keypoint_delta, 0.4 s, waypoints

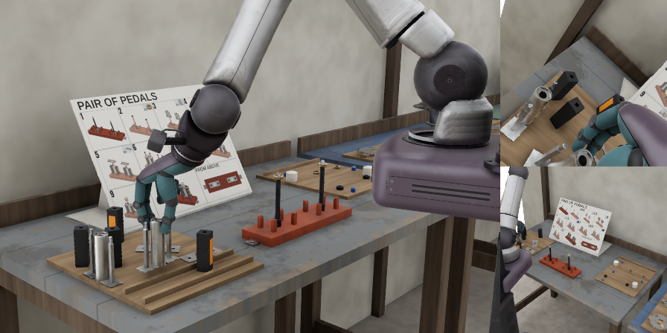R -151 363 1061, 0 100 0, -80 0 60, 17, tips 15 31 125, 24 65 125, 6 63 125, -9 40 58, -21 40 53. Base. Camera 1261, 0 24 97, 100 -1 0

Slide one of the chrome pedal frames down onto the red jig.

R534464579489500508513500491t500510497i500494498m500494498r499501499l500500500 B500500500
